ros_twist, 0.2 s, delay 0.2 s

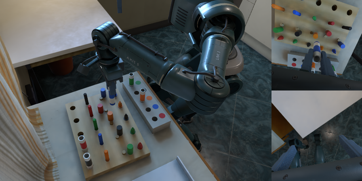R 372 -187 222, 0 0 -100, 0 -100 0, 110. L 415 334 181, 1 0 -100, 36 -93 0, 19. Base. Camera 375 849 727, -6 -67 -74, -100 7 1

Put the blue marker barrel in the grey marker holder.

right_twist: {linear: {x: 0.000, y: 0.000, z: 0.000}, angular: {x: 0.00, y: 0.00, z: 0.00}}
right_gripper: {position: 0.110}
left_twist: {linear: {x: -0.213, y: -0.016, z: -0.057}, angular: {x: 0.00, y: 0.00, z: 0.00}}
left_gripper: {position: 0.015}
cmd_vel: {linear: {x: 0.000, y: 0.000}, angular: {z: 0.00}}
